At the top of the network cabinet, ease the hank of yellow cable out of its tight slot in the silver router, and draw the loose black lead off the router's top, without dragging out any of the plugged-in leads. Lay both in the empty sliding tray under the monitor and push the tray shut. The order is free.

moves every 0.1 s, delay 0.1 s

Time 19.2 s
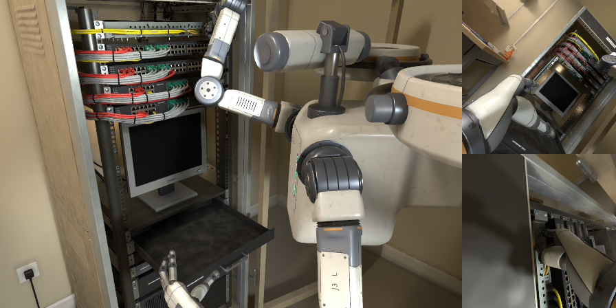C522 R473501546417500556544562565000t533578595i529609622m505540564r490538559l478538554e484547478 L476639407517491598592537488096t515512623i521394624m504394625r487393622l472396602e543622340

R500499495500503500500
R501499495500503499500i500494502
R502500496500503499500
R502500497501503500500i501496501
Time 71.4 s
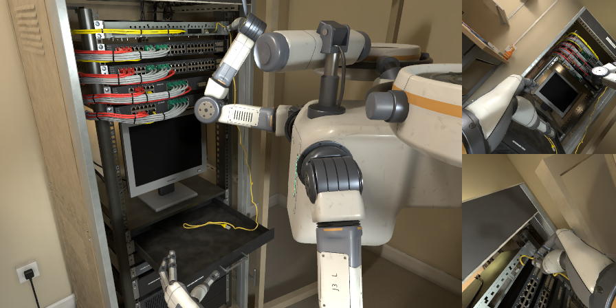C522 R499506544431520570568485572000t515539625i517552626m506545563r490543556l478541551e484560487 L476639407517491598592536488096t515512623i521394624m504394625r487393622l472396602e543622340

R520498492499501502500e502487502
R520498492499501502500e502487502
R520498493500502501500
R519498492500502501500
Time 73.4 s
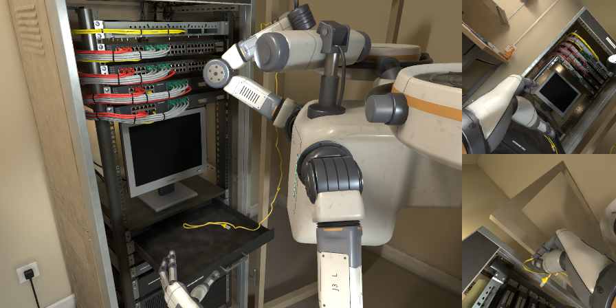C522 R535502532439517577578495563000t515539625i517552626m506545563r490543556l478541551e491535487 L476639407517491598592537488096t515512623i521394624m504394625r487393622l472396602e543622339

hold
hold
hold
hold
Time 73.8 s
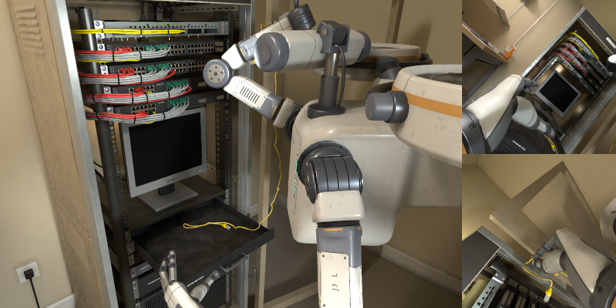C522 R535502532439517577578495563000t515539625i517552626m506545563r490543556l478541551e491535487 L476639407517491598592537488096t515512623i521394624m504394625r487393622l472396602e543622339

hold
hold
hold
hold
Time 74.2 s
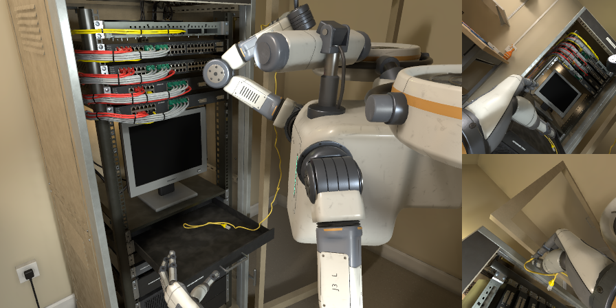C522 R535502532439517577578495563000t515539625i517552626m506545563r490543556l478541551e491535487 L476639407517491598592537488096t515512623i521394624m504394625r487393622l472396602e543622339

hold
hold
hold
hold
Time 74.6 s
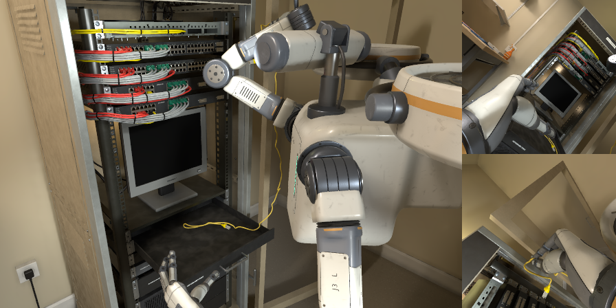C522 R535502532439517577578495563000t515539625i517552626m506545563r490543556l478541551e491535487 L476639407517491598592537488096t515512623i521394624m504394625r487393622l472396602e543622339

hold
hold
hold
hold
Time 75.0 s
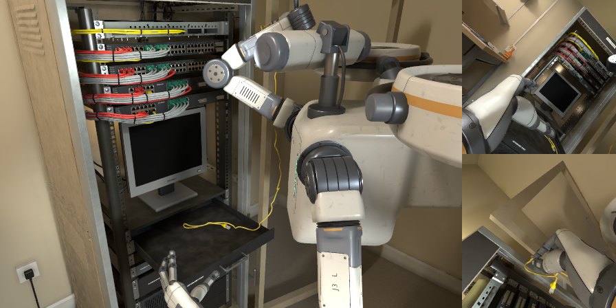C522 R535502532439517577578495563000t515539625i517552626m506545563r490543556l478541551e491535487 L476639407517491598592537488096t515512623i521394624m504394625r487393622l472396602e543622339

hold
hold
hold
hold
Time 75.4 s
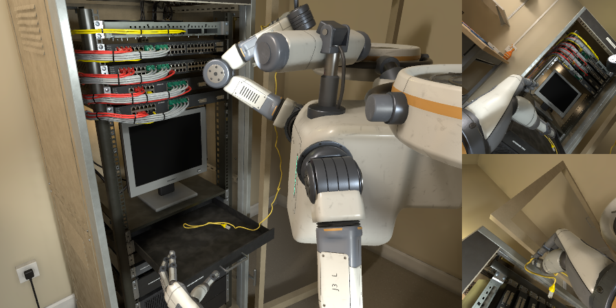C522 R535502532439517577578495563000t515539625i517552626m506545563r490543556l478541551e491535487 L476639407517491598592537488096t515512623i521394624m504394625r487393622l472396602e543622339

hold
hold
hold
hold
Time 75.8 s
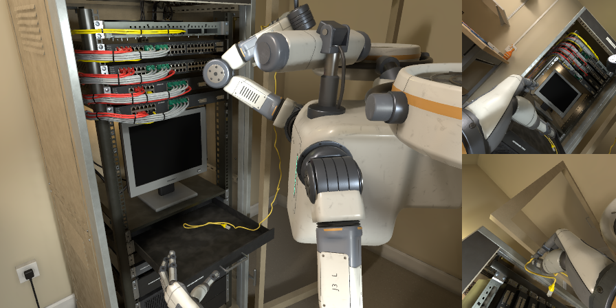C522 R535502532439517577578495563000t515539625i517552626m506545563r490543556l478541551e491535487 L476639407517491598592537488096t515512623i521394624m504394625r487393622l472396602e543622339

hold
hold
R490501496500499499500
R479501491501499497500
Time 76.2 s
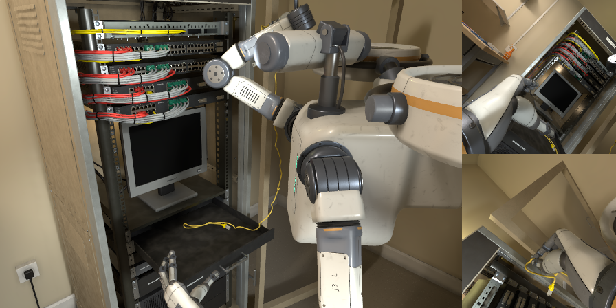C522 R533502531438518577577495563000t515539625i517552626m506545563r490543556l478541551e490536486 L476639407517491598592537488096t515512623i521394624m504394625r487393622l472396602e543622339

R470502485501498496500
R466503481501498495500
R465504478501497495500
R467506475501497495500e490523487
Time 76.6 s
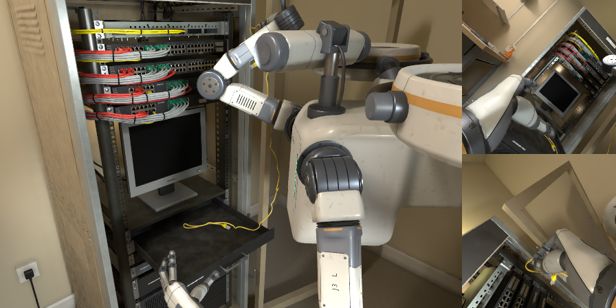C522 R519504523438520576575488565000t515539625i517552626m506545563r490543556l478541551e485545480 L476639407517491598592537488096t515512623i521394624m504394625r487393622l472396602e543622339

R469508473501496495500
R471509472502496496500
R472512472502496496500e493525477
R472515473501496495500
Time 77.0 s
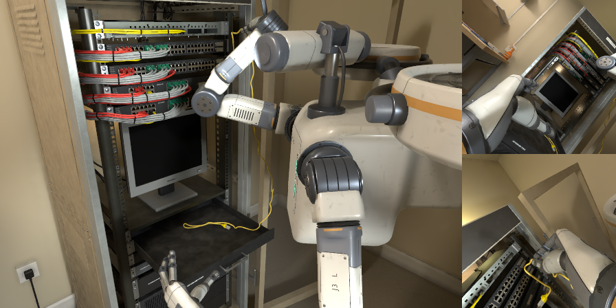C522 R508507512436522573571482568000t515539625i517552626m506545563r490543556l478541551e482556473 L476639407517491598592537488096t515512623i521394624m504394625r487393622l472396602e543622339

R473518475501495495500e497525487
R474521476501495495500e498526492
R475523478500496495500e500529487
R475525478500495495500e502532482
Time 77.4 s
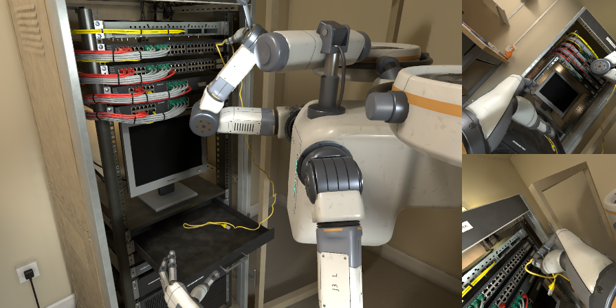C522 R496516501433525570566476571000t515539625i517552626m506545563r490543556l478541551e481568467 L476639407517491598592536488096t515512623i521394624m504394625r487393622l472396602e543622339

R476527479500495495500e504536482
R477528482501496495500e508536484
R477530484500496495500e510539486
R478531485500495496500e513538489
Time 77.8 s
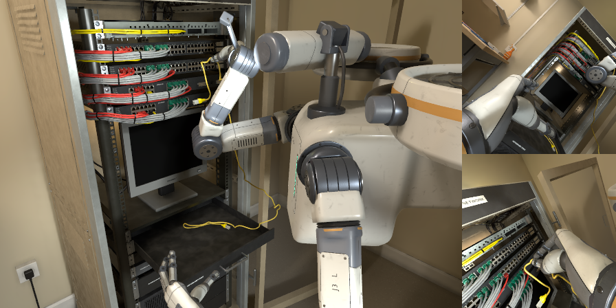C522 R486528492431530566559470575000t515539625i517552626m506545563r490543556l478541551e484584460 L476639407517491598592536488096t515512623i521394624m504394625r487393622l472396602e543622339

R480533487500495495500e515538492
R481534489500496495500e518537494
R481535490500496495500e520536497
R481537491499496495500e521533500
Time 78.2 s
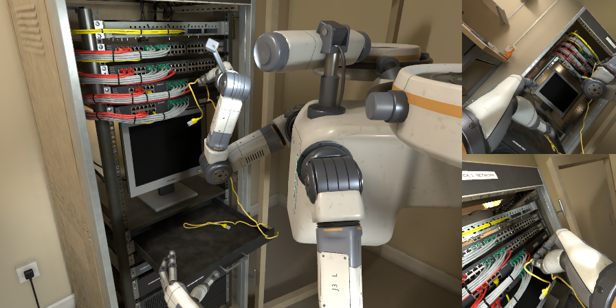C522 R477543486429534562552466578000t515539625i517552626m506545563r490543556l478541551e492601458 L476639407517491598592537488096t515512623i521394624m504394625r487393622l472396602e543622339

R483537494499496495500e523532502
R484537495500496495500e524530504
R485538496500496495500
R485539498499496495500
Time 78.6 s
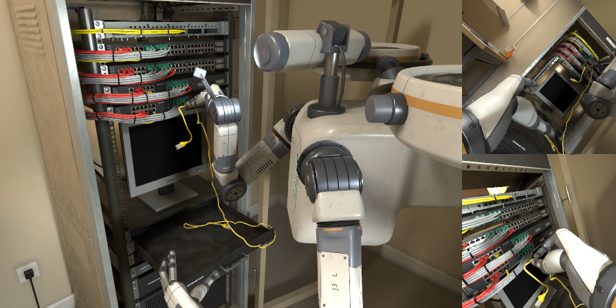C522 R470559483428539558545462581000t515539625i517552626m506545563r490543556l478541551e502614460 L476639407517491598592537488096t515512623i521394624m504394625r487393622l472396602e543622339

R486539499499496495500
R487539501499497494500
R488539502498497494500
R489540504498497495500
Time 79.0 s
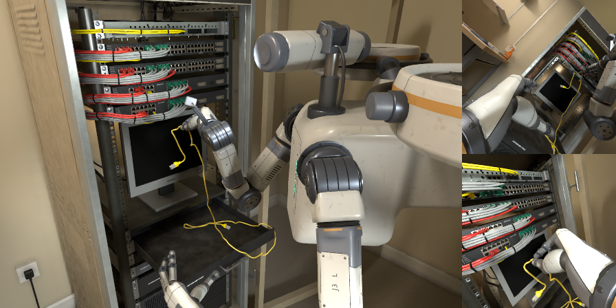C522 R464577483429545554538460584000t515539625i517552626m506545563r490543556l478541551e513623465 L476639407517491598592537488096t515512623i521394624m504394625r487393622l472396602e543622339

R491540505498497495500e529516504
R492540505498498494500e531514499
R494540505498498494500e530512498
R496540506498499495500
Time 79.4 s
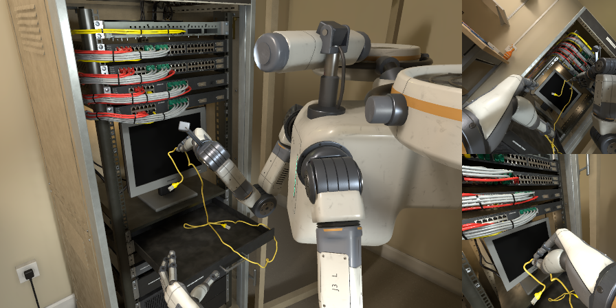C522 R460595485431552550531460586000t515539625i517552626m506545563r490543556l478541551e526629466 L476639406517491598592536488096t515512623i521394624m504394625r487393622l472396602e543622339

R499540507497499494500
R501540507497499494500
R503540508497499494500
R505540509497500494500
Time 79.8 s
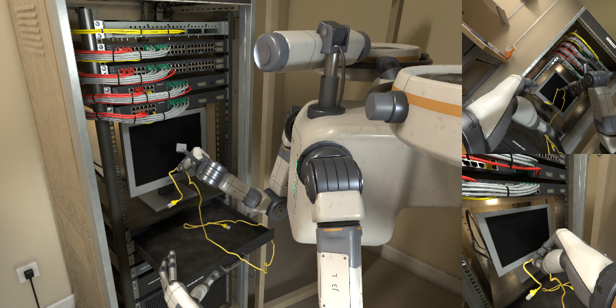C522 R460613488435560547527460588000t515539625i517552626m506545563r490543556l478541551e537632469 L476639407517491598592537488096t515512623i521394624m504394625r487393622l472396602e543622339

R507539510496500494500
R509538511496500495500e519501516
R511538512496500494500e518500518
R512537512497500494500e519500512
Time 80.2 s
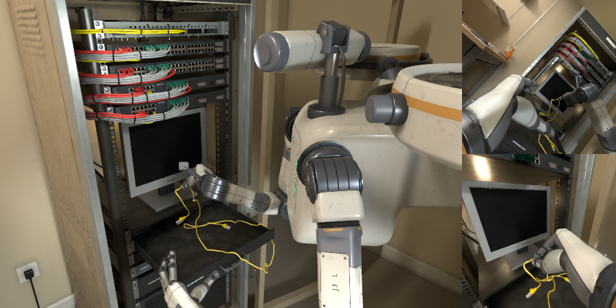C522 R463630492440567543523463590000t515539625i517552626m506545563r490543556l478541551e545632475 L476639407517491598592536488096t515512623i521394624m504394625r487393622l472396602e543622339

R514538511496500494500e521500507
R514537510496500494500e519499506
R515537509496501493500e518498505
R516536508495501493500
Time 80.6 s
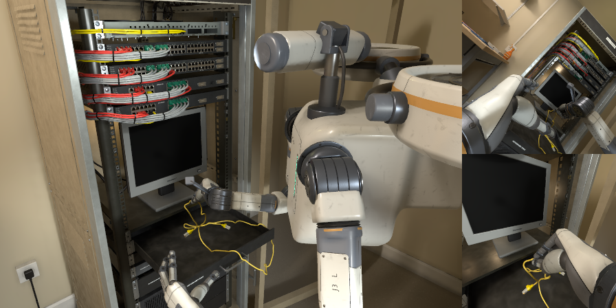C522 R469647497447575540520466592000t515539625i517552626m506545563r490543556l478541551e554632478 L476639407517491598592537488096t515512623i521394624m504394625r487393622l472396602e543622339

R516537507495500493500
R515538504495500493500
R512538500494500493500e505499505
R509538495494500493500e500499504
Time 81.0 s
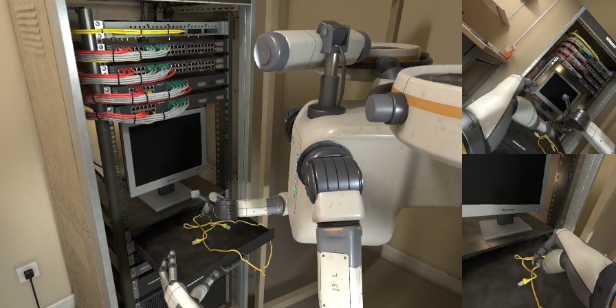C522 R476663500455583534518471594000t515539625i517552626m506545563r490543556l478541551e559631479 L476639407517491598592537488096t515512623i521394624m504394625r487393622l472396602e543622339

R505533493494499493500
R502527492494499494500
R501522492495500495500
R500518493497500496500
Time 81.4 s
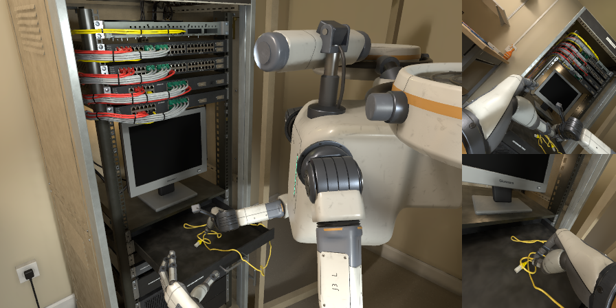C522 R479678496464590526515478596000t515539625i517552626m506545563r490543556l478541551e557632478 L476639407517491598592537488096t515512623i521394624m504394625r487393622l472396602e543622340

R500510496
R500503498499500499500
hold
R500500500
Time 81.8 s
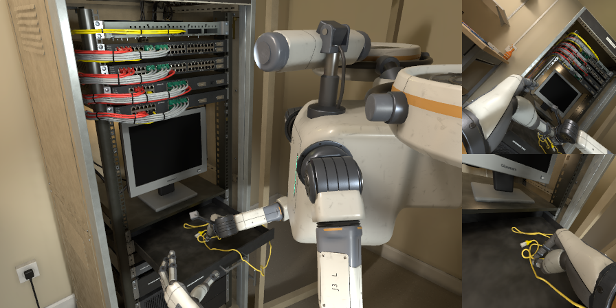C522 R479681495466591524514479597000t515539625i517552626m506545563r490543556l478541551e557632477 L476639407517491598592537488096t515512623i521394624m504394625r487393622l472396602e543622340

hold
Ri505473487
Rt502515493i503485493m500499503r500499502l500499501
Rt500491499i499511500m500499506r500498506l501499505
Rt499475500i497527500m500498508r500497506l501497506
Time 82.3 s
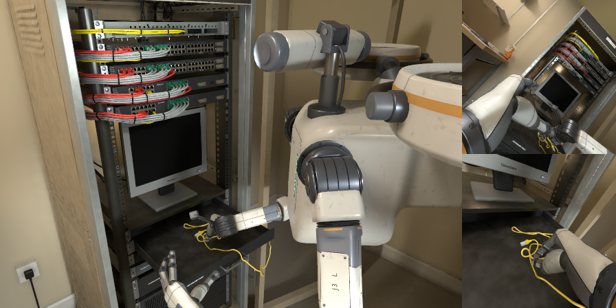C522 R479681495466591524514479597000t516538624i519554626m506544566r490541558l478540553e557632477 L476639407517491598592537488096t515512623i521394624m504394625r487393622l472396602e543622340

Rt499471500i496530499m500499508r500499507l501499506
Rt499480500i498520499m500500506
Rt500493500i500507499m500501503r500501503l500500503
Rt500499500i500501500
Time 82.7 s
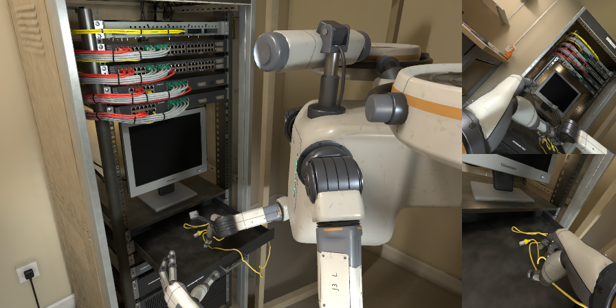C522 R479681495466591524514479597036t515511624i515582625m506543574r490540565l479539559e557632477 L476639407517491598592537488096t515512623i521394624m504394625r487393622l472396602e543622340

Rr500500501
hold
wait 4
R501499500
R506494499500498500500
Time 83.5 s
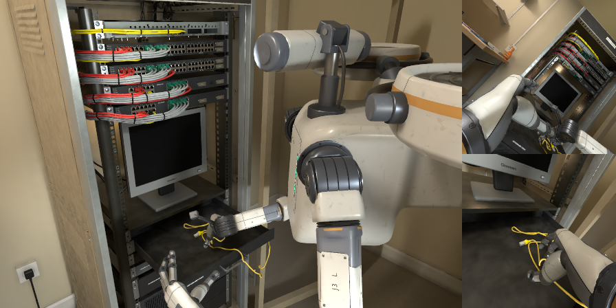C522 R479681495466591524514479597036t515512624i515582625m506544574r490540566l479539560e557632477 L476639407517491598592537488096t515512623i521394624m504394625r487393622l472396602e543622340

R511489499501497501500e513497512
R514486498501496502500e516495514
R516484497501496502500e520494512
R517481497502494503500
